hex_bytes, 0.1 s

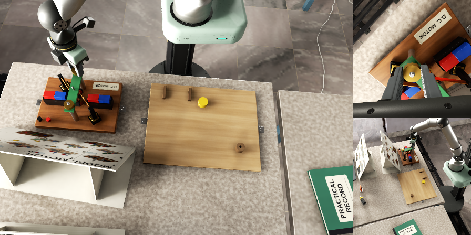R -264 800 548, 0 100 -1, 77 -1 -64, 27. Base. Camera 923, 6 90 44, 100 -6 0

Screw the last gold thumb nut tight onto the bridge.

8008008008007FF8ECFFF800800800
